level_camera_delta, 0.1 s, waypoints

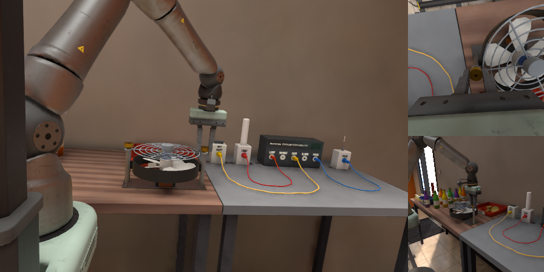R 21 200 880, 0 100 1, -99 0 -14, 26. Base. Camera 1130, 2 18 98, 100 -9 0

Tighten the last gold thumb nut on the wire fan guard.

R500500500500500500517 B500501500
